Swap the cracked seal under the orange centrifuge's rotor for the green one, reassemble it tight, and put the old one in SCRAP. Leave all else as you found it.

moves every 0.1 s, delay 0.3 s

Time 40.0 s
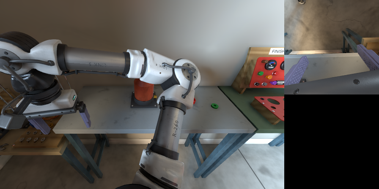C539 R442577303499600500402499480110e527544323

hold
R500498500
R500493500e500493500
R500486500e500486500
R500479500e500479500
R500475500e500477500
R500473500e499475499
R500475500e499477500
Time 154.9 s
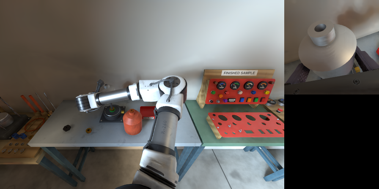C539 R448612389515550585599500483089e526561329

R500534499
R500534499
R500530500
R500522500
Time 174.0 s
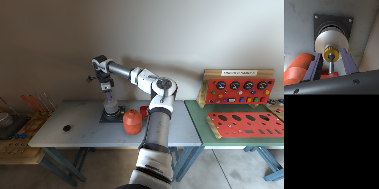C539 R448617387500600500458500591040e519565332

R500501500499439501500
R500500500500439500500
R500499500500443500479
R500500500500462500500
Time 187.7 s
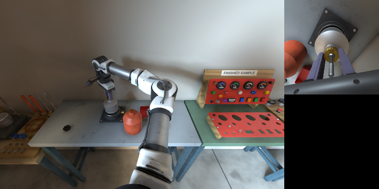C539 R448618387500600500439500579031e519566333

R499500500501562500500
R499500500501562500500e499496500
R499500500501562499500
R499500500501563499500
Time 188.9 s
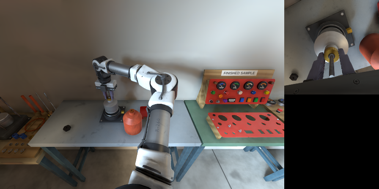C539 R448618387499600500597500476031e519559331

R500500500500529500500
R500500501500526500500
R500500501500518500500
hold
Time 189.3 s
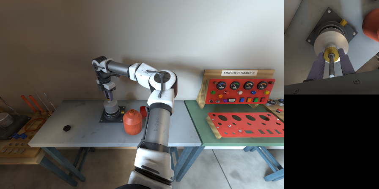C539 R448618387500600500575500434031e518556330

R500500500
hold
hold
R500500500500501500513
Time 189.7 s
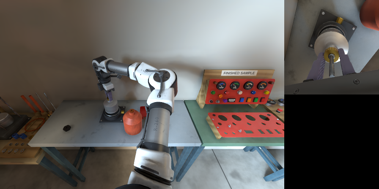C539 R448618387500600500561500421031e518555330

hold
hold
hold
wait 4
R500493500
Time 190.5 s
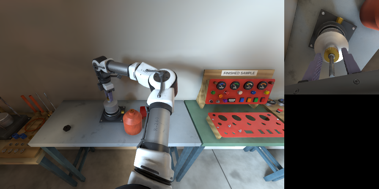C539 R448618387500600500561500420044e518555330

R500483500
R500468500500499500500
R501456499500498499500e496484495
R502447498501496499500e498489496
R505443497501493499516e499488495
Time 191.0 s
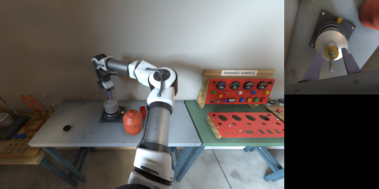C539 R448614387500600500560500420044e518554330

R510444494501488498500
R515446491502482497500
R522455486504471497500
R528466483505462497500
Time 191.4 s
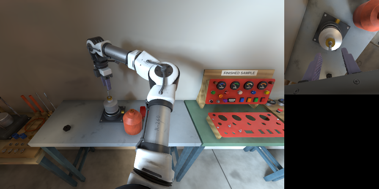C539 R449593386501600501566500425044e517548328

R535485479506456497500
R537503476507453497500
R538520475508453499500
R536531475507454500500e563533476
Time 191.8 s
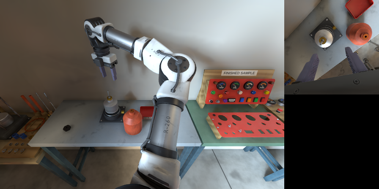C539 R458576380503600509591501459060e523540322

R533539476507457502500
R530543477506459503500
R527545479506460504500
R523546480505460504500
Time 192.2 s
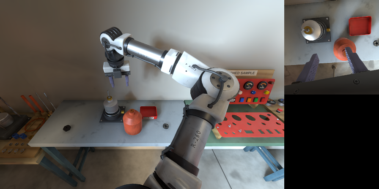C538 R473584370496598520598500522060e547546312

R519545483504465504500
R515541486503472504500
R510532491502483502500
R505521495501491501500
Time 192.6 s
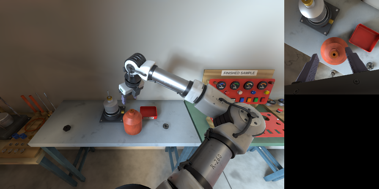C539 R484602362479595522571500570060e567567301

R501511498500496500500
hold
hold
hold
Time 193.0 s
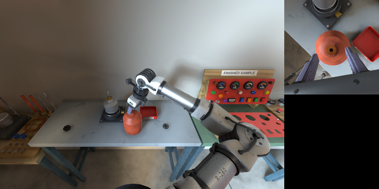C539 R488614359472594519554499584060e573580294

R498506502
R497512503
R496516503
R496515503
R497509501
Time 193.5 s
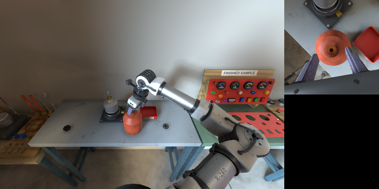C539 R487615359471594519554500584060e573581294

R498504501
hold
R500500500500500500465
hold
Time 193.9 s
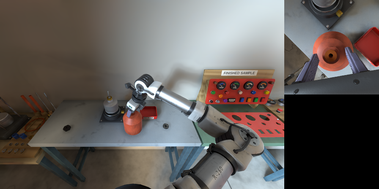C539 R486621360472594519554500584060e573584295

hold
hold
hold
hold
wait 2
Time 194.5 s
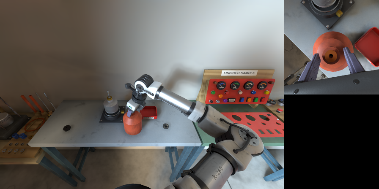C539 R486621360472594519554500584046e573584295

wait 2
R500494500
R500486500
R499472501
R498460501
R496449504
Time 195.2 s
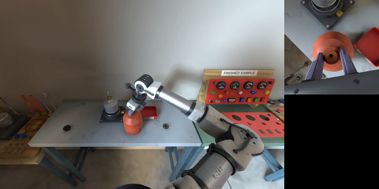C539 R486620360472594518554500584036e573584295

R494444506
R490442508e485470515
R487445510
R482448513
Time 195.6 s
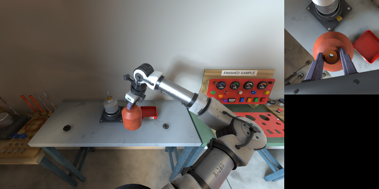C539 R485606360472594518554500584036e571576297

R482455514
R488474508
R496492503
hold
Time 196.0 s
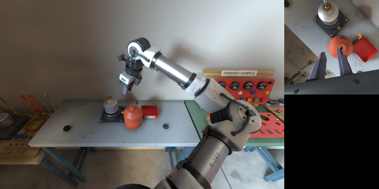C539 R480584364471594518554500584025e564564304

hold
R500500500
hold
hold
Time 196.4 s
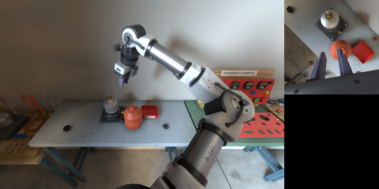C539 R477577366471594518554500584025e560559307

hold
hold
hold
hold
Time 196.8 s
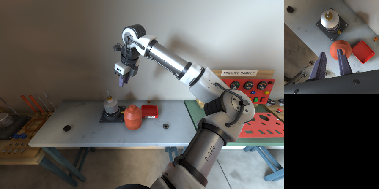C539 R477577366471594518554500584025e560559307

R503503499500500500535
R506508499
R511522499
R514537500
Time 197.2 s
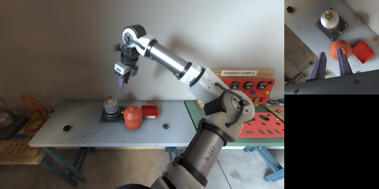C539 R477577366471594519554500584025e560559307

R516551501
R516556502
R514557502
R511553503
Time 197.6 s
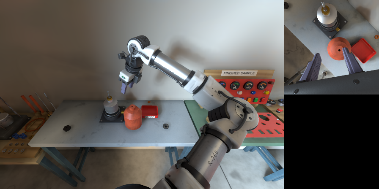C539 R481588366471594519554500584056e564564304

R506542503
R502527502
R500513501500500500500
R500504500
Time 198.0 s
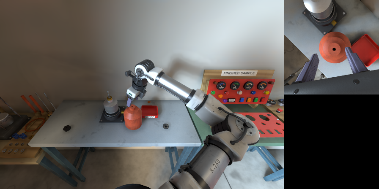C539 R486610367471594519554500584060e569577300

hold
hold
hold
R500506502
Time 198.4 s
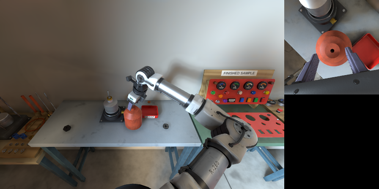C539 R487615368471594518554500584060e570581299

R499512503
R497516503
R496515503
R497510502
hold
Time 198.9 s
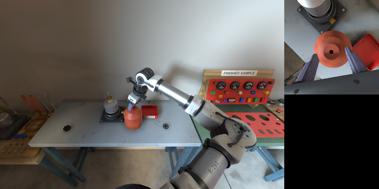C539 R487618369471594519554500584060e570582299

hold
R500500499500500500465
hold
R500500500
hold
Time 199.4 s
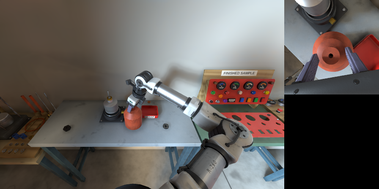C539 R486621369471594519554500584060e569584300

hold
hold
hold
hold
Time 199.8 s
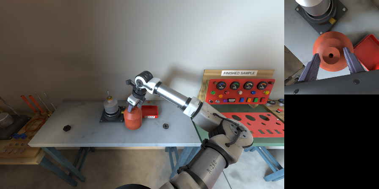C539 R486621369471594519554500584046e569584300

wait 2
R500494500
R500487500
R499473501
R499461501
R497450502
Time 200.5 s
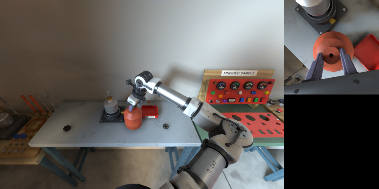C539 R486621369471594518554500584036e569584300

R494445503
R490443505
R487444506
R483445508
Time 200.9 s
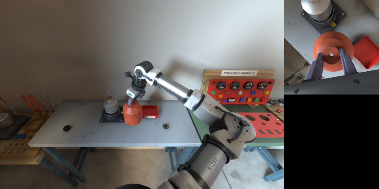C539 R485607369471594518554500584036e568576302

R480447510e475472517
R475450513
R471453514
R465458516
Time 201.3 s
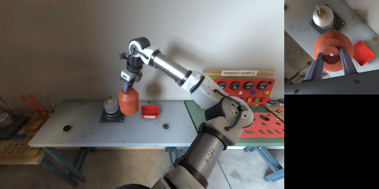C539 R480585372471594518554500584036e561563307

R461463518
R458472520
R457483521
R463498518
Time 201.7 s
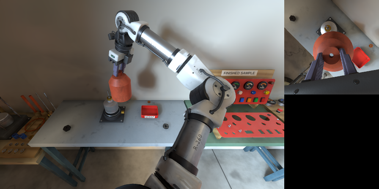C539 R469566377471594518554500584036e547552315

R472510513
R485516507
R493514503
R499508500
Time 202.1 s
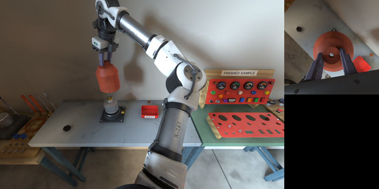C539 R452559385471594518553501585036e530545322

R500502500
hold
hold
R500503499
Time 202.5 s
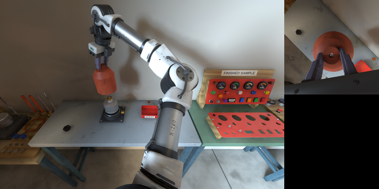C539 R448564387471594518554500584036e528548324

R500508499
R501517499
R501526500
R500537500
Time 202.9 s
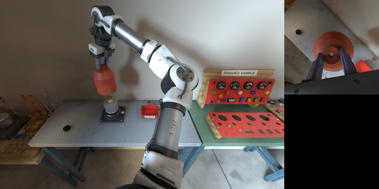C539 R448565387471594518554500584036e528548324

R500545499
R500548499
R500546499
R500536499
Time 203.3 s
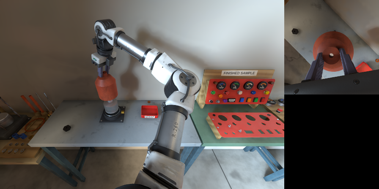C539 R448577387471594518554500584036e531553325

R501527499
R501519499
R500516499
R500515500
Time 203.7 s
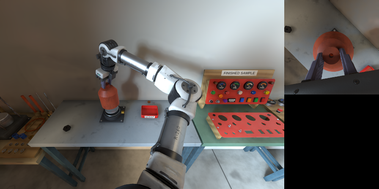C539 R448594387471594518554500584036e536562325

R500515500
R500515500
R500515499
R500515499
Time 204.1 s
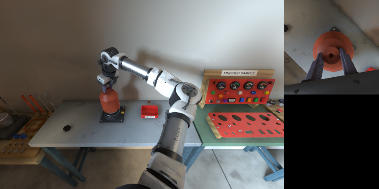C539 R448602387471594518554500584036e537566326

R500513499
R500510500
R500507500
R500504499
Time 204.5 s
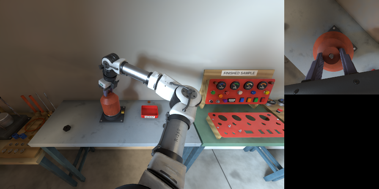C539 R448608387471594518554500584036e538569326

hold
hold
hold
R500499500
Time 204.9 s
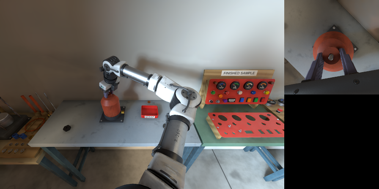C539 R448611387471594518554500584036e538571326

hold
hold
hold
R500500500500500500513
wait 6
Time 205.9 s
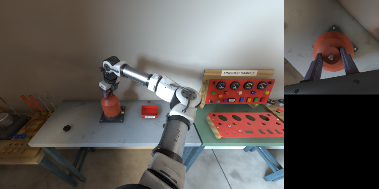C539 R448611387471594518554500584047e538571326

hold
R502494499
R505487497
R511475495500498499500
R517469495499494498495
R527473498497485495500
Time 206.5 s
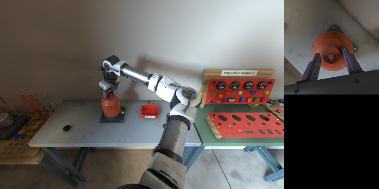C539 R448609387471594518554500584049e538570326

R535485503496475492500
R542501509496464487500
R546512513497457484500
R548523517499455483500
